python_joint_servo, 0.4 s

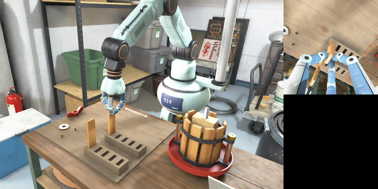R joints -2 40 79 -6 57 -87, 590 -4 153, -1 -8 -100, -2 100 -8, 7, tips 0 -16 146, 6 7 144, -7 7 144. Torso joints 320. Base. Camera 1121 528 549, -74 -54 -39, -60 80 4
arm.servo_j([-0.028, 0.701, 1.377, -0.101, 1.003, -1.512])
arm.gripper.move(0.007)
arm.move_thumb(0.000, -0.016, 0.146)
arm.move_index(0.006, 0.007, 0.144)
arm.move_middle(-0.007, 0.007, 0.144)
torso.move(0.320)
base.move(0.000, 0.000, 0.000)

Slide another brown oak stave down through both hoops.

arm.servo_j([-0.028, 0.677, 1.366, -0.099, 1.038, -1.516])
arm.gripper.move(0.000)
arm.move_thumb(0.000, -0.001, 0.139)
arm.move_index(-0.006, -0.004, 0.136)
arm.move_middle(0.005, -0.003, 0.136)
